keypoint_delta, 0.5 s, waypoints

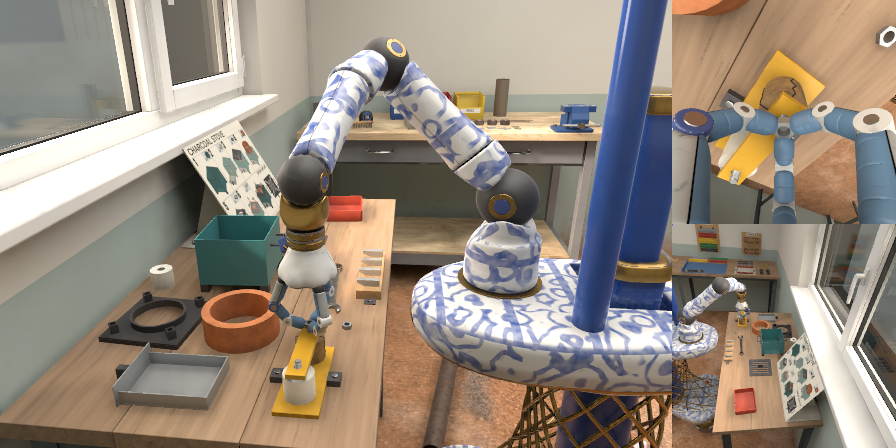R -54 455 716, 0 100 0, 100 0 -3, 12, tips 0 -15 132, 13 7 132, -12 7 132. Base. Camera 523, -1 36 93, 100 2 0

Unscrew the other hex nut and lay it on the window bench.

R500478500511500499487500501t500504498i494497496m506497496 B500500500
